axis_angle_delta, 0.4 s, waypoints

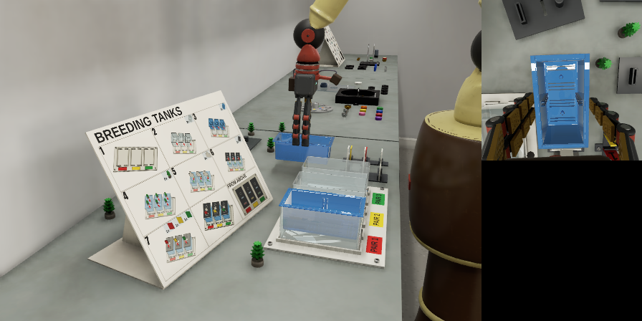R 502 51 109, 1 0 -100, 2 -100 0, 89. Base. Camera 299 1265 479, 29 -89 -34, -95 -31 -1

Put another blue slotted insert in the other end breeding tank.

position: -4.5 6.2 6.7; rotation: -0.49 0.32 -0.81 0.9; gripper: 8.4
base: 0.0 0.0 0.0
